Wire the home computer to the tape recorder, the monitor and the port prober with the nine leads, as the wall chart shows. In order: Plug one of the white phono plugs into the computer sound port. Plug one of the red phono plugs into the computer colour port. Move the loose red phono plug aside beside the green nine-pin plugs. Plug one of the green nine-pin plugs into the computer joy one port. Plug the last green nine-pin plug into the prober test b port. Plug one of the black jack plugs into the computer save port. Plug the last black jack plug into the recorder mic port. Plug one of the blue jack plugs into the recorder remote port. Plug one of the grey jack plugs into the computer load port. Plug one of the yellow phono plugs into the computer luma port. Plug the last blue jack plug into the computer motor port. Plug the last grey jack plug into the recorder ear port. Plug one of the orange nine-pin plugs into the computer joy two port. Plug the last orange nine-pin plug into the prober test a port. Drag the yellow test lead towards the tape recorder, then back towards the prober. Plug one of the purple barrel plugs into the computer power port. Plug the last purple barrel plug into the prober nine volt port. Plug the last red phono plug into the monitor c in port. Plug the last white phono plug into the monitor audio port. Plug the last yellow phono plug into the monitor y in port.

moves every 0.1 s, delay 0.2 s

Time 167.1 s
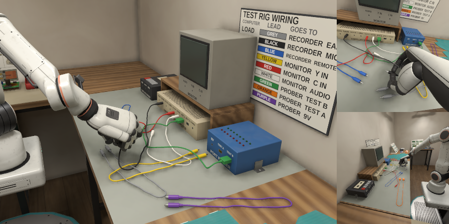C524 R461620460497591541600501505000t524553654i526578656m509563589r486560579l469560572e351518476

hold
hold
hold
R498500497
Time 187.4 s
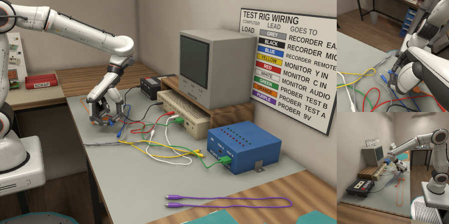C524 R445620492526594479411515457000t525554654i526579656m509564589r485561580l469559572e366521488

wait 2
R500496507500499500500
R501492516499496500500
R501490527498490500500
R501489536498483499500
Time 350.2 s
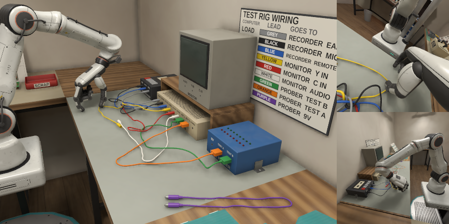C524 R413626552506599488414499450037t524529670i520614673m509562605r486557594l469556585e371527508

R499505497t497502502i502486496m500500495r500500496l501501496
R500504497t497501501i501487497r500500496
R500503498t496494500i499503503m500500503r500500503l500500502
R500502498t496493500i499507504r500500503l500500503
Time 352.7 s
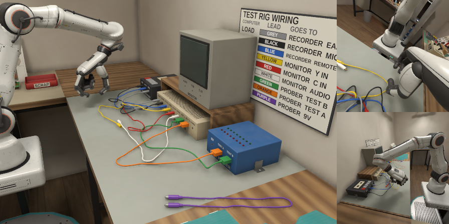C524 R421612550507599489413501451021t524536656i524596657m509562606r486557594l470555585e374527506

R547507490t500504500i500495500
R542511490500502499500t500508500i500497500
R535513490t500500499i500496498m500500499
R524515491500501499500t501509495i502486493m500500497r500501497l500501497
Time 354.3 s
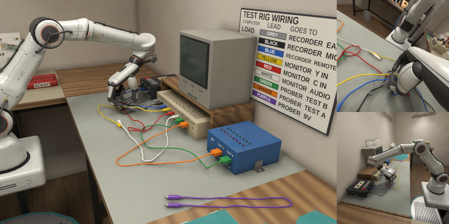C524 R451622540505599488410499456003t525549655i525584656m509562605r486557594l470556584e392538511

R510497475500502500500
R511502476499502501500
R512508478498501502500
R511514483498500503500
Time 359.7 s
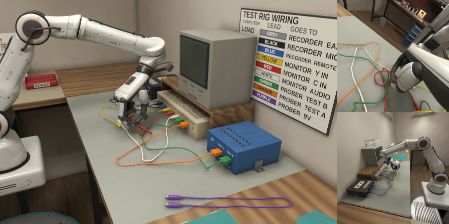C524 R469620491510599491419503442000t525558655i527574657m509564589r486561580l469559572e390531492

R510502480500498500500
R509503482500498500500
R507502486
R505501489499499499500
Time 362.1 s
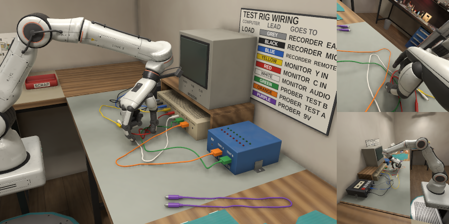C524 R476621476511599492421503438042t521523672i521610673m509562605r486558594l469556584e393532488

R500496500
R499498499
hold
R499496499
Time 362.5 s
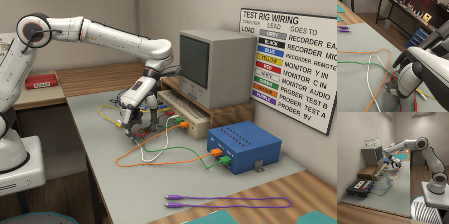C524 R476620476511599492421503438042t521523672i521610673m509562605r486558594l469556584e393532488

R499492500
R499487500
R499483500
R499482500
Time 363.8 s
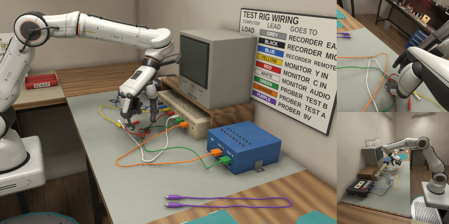C524 R476610476510599492422503438041t521523672i521610672m509562605r486558594l469556584e392531488

R502498493516485508500t502510487i502490492
R503498493518482509500t502508494i502491499
R503499493519480508500t501506498i501489500
R503500493520478507500t501505500i501495500
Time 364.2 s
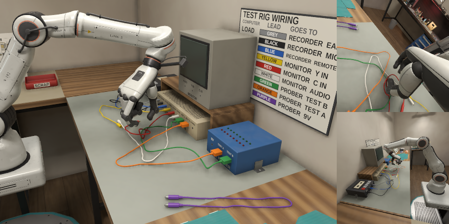C524 R477610475499599513434509425022t523536656i524596657m509562605r486558594l469556584e393532484

R502500493520478506500t500504500i500495500
R503499494520477505500t500506500
R503499494519477504500t500502500
R503500495519476503500t500503499i500499499
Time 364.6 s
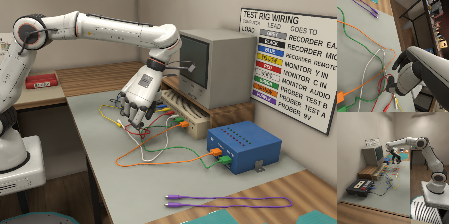C524 R477609474480590538459528413011t524542655i525588657m509562605r486558594l469556584e396534479

R503500496519476502500t500499499i500498499
R503500496518475501500t500504498i501494497m500500498r500500497l501500498
R503500496518475500500t500500501i500499499m500500501r500499500l501500500
R503500498518475499500t501505499i501496498m500500499r500500498l501500499
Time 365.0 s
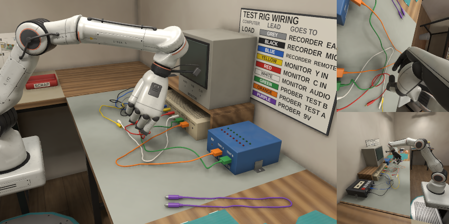C524 R478609473459575552489552415008t524545654i525586657m509561605r486558594l469556584e400537475

R503500498517475498500t500501501i499502501m500501502r500500501l500500501
R502499498517474497500
R502499499517474497500
R502499500516474496500
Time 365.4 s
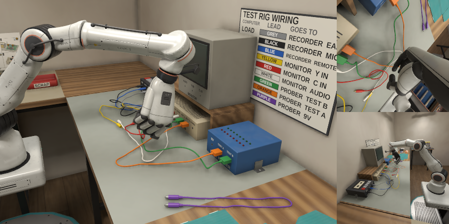C524 R479609471440562550519573434004t525548654i525585656m509562605r486557593l470556584e404541471

R502499500516474495500
R501498500515474494500
R501498500515474494500
R500497501515474494500
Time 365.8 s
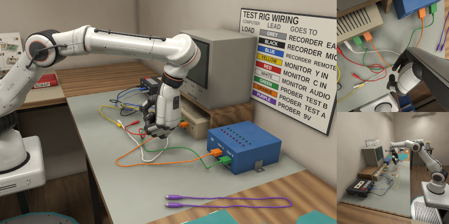C524 R479608470425555537545583467005t524548655i525586656m509562606r486557593l470556584e408544469

R500498501514474494500
R500497501514473493500
R500497501514473492500
R499497500514474492500
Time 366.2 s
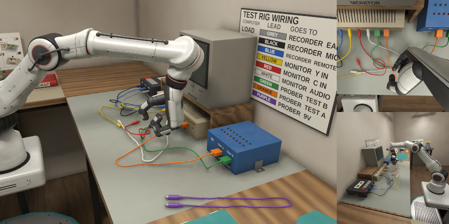C524 R480608470419556520557582501005t524548655i525586656m509562606r486557593l470556584e409546468

R498497500513474492500
R498497500513474491500
R498496501513474491500
R498496500513474491500
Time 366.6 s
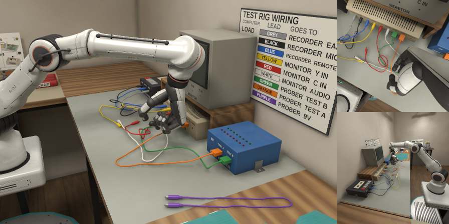C524 R480607469423563499557571541005t524548655i525586656m509562606r486557593l470556584e410546468

R498497499513474490500
R497497498514474490500
R496496498514474489500
R496496498513475489500
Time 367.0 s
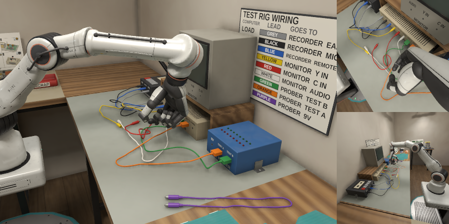C524 R480607468439577483540549577005t524548655i525586656m509562606r486557593l470556584e408544468

R496496498512476489500
R497497498511479490500
R497498498509483492500
R498498498505491496500
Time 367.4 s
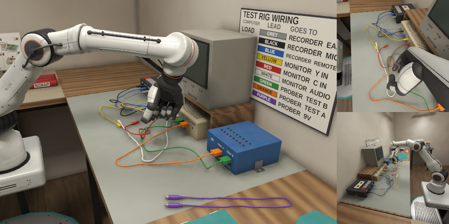C524 R480606467461590480514528595005t524548655i525586656m509562606r486557593l470556584e404541467

hold
R499500500
hold
hold
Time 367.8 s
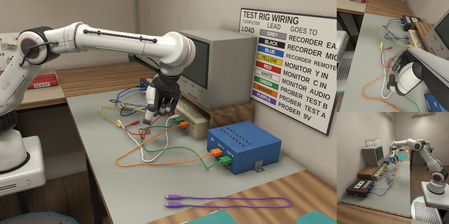C524 R481606466468593482504521598005t524548655i525586656m509562606r486557593l470556584e403541467

hold
hold
R498499501
hold
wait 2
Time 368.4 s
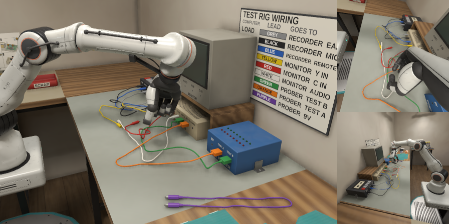C524 R480606466468593482504521598005t524548655i525586656m509562606r486557593l470556584e404541467

hold
R499500500e500495500
Re500490500
Re500486500
Re500484500
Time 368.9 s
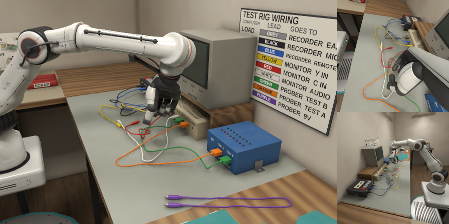C524 R480606466468593481504521598005t524548655i525586656m509562606r486557593l470556584e404539467

Re500482500
Re500483500
R499498500e500486500
Re500489500
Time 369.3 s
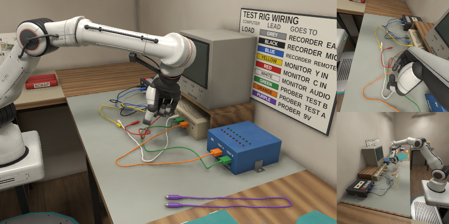C524 R480606466467593481504521598005t524548655i525586656m509562606r486557593l470556584e404532467

hold
hold
hold
hold
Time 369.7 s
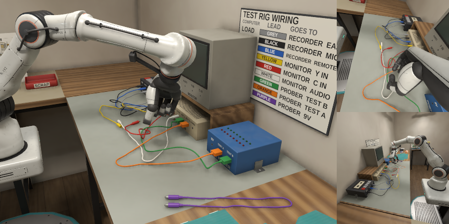C524 R480606466467593481504521598005t524548655i525586656m509562606r486557593l470556584e404529467

hold
hold
B500497500
B500489500
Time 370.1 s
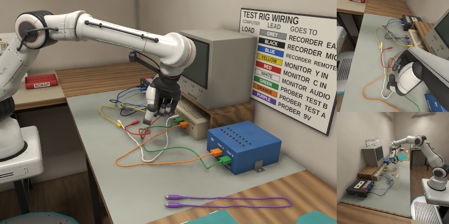C524 R480606466468593482504521598005t524548655i525586656m509562606r486557593l470556584e404529467

B501477500
B502465500
R500500498501500500500 B502455500
B502447500
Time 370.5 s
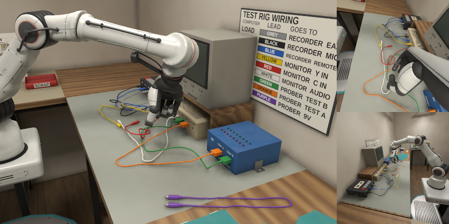C524 R483606461468593481504521598005t524548655i525586656m509562606r486557593l470556584e406529463

B503440500
B503436499
B503435499
B503436500
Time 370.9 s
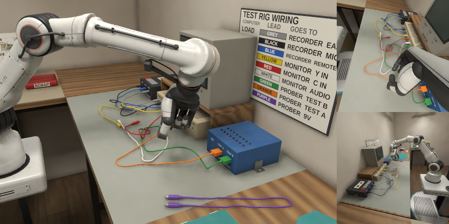C524 R495606439468593482504521598005t524548655i525586656m509562606r486557593l470556584e417529443

B503440500
B502445500
B502452500
B502461500
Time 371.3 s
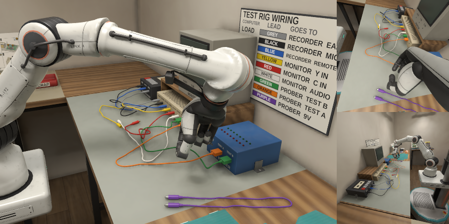C524 R508606412468593482505520598005t524548655i525586656m509562606r486557593l470556584e432529413

B501473499
B500486499
hold
Ri501500500m499500500
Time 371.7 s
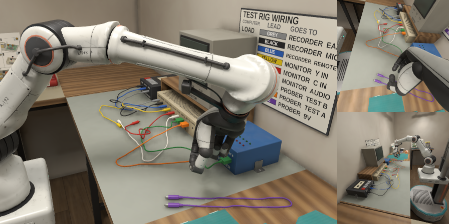C524 R514606401468593482505520598005t524548655i525586656m509562606r486557593l470556584e438529401

hold
hold
Ri499500500m501500500
hold
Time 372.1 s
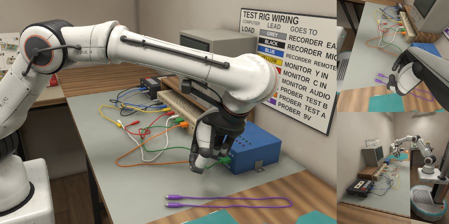C524 R514606401468593482505521598005t524548655i526586656m508562606r486557593l470556584e438529402

hold
R501509498
R502519496
R501525495
R498523497
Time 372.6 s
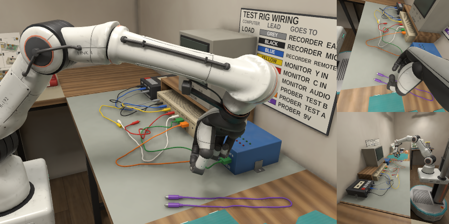C524 R514609401468593482505521598005t524548655i525586657m509562605r486557593l470556584e439530401

R495519499
R494515500
R494511500500499499500
R495508501
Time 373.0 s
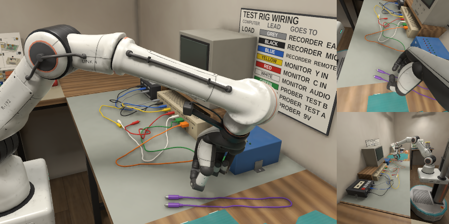C524 R514619399467593482505521598005t524548655i525586657m509562605r486557593l470556584e440531400

R497504501
hold
hold
R491501501500502500500
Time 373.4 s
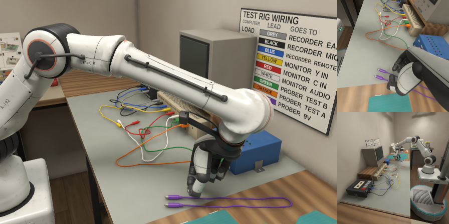C524 R513622400468593482504521598005t524548655i525586657m509562605r486557593l470556584e439531400

R484504501500503500500
R481507501500504500500
R482509502501504500500
R486512502
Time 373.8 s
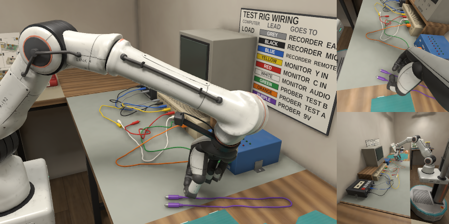C524 R508624400467593483507521598005t524548655i525586657m509562605r486557593l470556584e435527401

R491512500500501499500
R495510500
R497507500500500500500
R498504501
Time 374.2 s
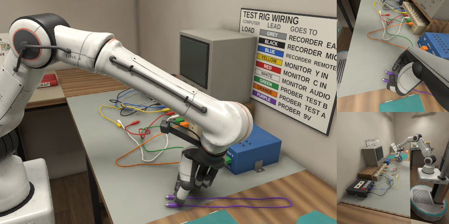C524 R503629400467593484510520597005t524548655i525586657m509562605r486557593l470556584e433525401

hold
Rt500499500
R498502499
Ri500503502
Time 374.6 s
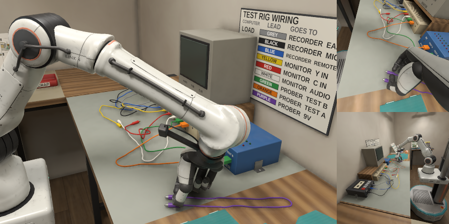C524 R503630401467593485510520597004t524548655i525584655m509562605r486557593l470556584e433525401

Ri499503502
Ri499503503
hold
Ri499503503
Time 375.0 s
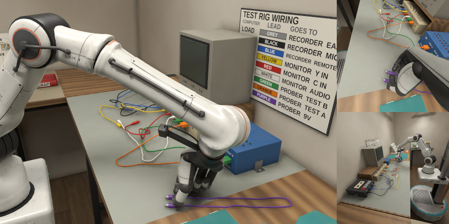C524 R503630401467593485510520597005t525547654i525585655m509562605r486557593l470556584e433525401

Ri499504503
hold
hold
hold
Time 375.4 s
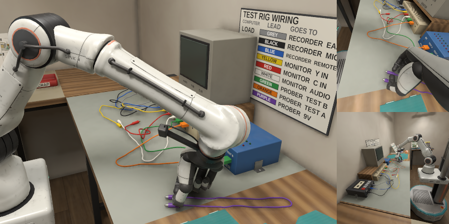C524 R503630401467593485510519598005t525547654i525585656m509562605r486557593l470556584e433525401

Ri499505503
Rt500504500i500498502
Rt500505500i500496501
Rt500505500i501496500
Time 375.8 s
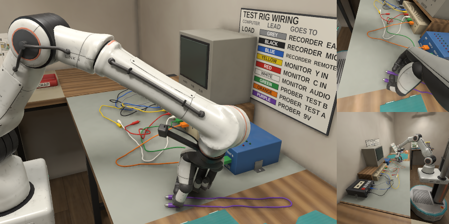C524 R503630401467593485510519598005t525547654i525585656m509562605r486557593l470556584e433525401

Rt500504500i501495500
Rt500498500i501496500
Ri500496501
Rt500503499i500498499m499500499
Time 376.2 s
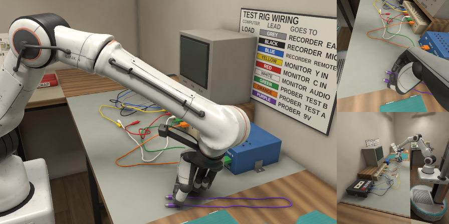C524 R503630401467593485510520598000t525553655i526580656m509562605r486557593l470556584e433526401

Rt500505498i500498498m500500497r500500498l500500498
R499500499t500506498i500497498m500500496r500500497l501501497
R499495499t501506498i501496498m500500496r500501496
R499490500i501495498l500500498
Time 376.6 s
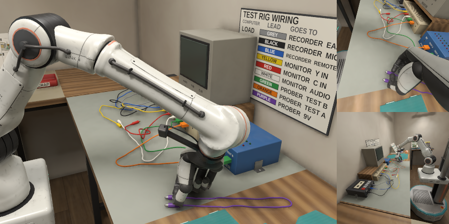C524 R503630401467593485510520597000t524552654i526578656m509562603r486557592l470556583e433526401

R499485501i501494497m500500498r500501498l500500498
R499483502t500506498i501493497m500500497r499500497l500500497
R499484504t500507497i501492496m500500496r499501496l501501497
R499485504t500508496m500500496r500501496l501501497
